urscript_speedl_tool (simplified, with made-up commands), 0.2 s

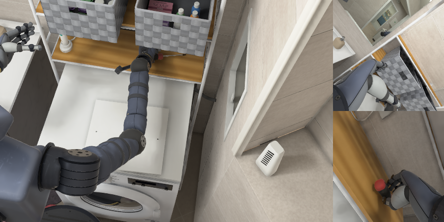R 8 1322 1010, 37 86 34, -15 -31 94, 25, tips 14 25 124, 21 67 126, 4 64 125, -12 60 122, -28 62 109. L -358 933 771, 91 3 42, 42 -20 -89, 96, tips 15 12 123, 21 -106 124, 4 -106 125, -13 -107 122, -28 -104 102. Camera 1442, 5 87 49, 100 -6 0

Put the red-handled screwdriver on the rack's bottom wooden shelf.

right: speedl(in_tool([0.016, -0.011, 0.031, 0.00, 0.00, 0.00]), a=5)
right: rq_move(227)
right: set_thumb([0.007, -0.003, 0.000])
right: set_index([0.000, 0.000, 0.000])
right: set_middle([0.000, 0.000, 0.000])
right: set_ring([0.000, 0.000, 0.000])
right: set_little([0.000, 0.000, 0.000])
left: speedl(in_tool([0.000, 0.000, -0.002, 0.00, 0.00, 0.00]), a=5)
left: rq_move(0)
left: set_thumb([0.000, 0.000, 0.000])
left: set_index([0.000, 0.000, 0.000])
left: set_middle([0.000, 0.000, 0.000])
left: set_ring([0.000, 0.000, 0.000])
left: set_little([0.000, 0.000, 0.000])
